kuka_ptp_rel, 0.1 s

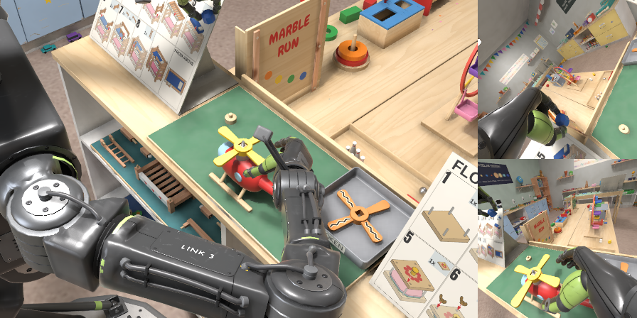R joints 88 53 -113 111 82 -10 57, 456 -65 145, -20 70 -69, 96 28 1, 80, tips 15 0 125, 21 93 126, 4 97 125, -13 97 121, -28 98 106. L joints 109 73 -106 124 54 -49 44, 507 265 274, 34 4 -94, -89 33 -31, 13, tips 15 -27 124, 15 -65 126, 6 -45 63, -10 -43 56, -22 -41 51. Torso joints 400. Base. Camera 17 -716 994, 34 59 -73, 87 -50 0

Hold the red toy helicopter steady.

R: PTP_REL {A1 -4.46, A2 -0.73, A3 3.58, A4 -0.64, A5 -6.11, A6 -1.18, A7 4.06}
R: GRIP(76.7)
R: SET_little({little_x 0.0, little_y -1.1, little_z -0.5})
L: GRIP(0.0)
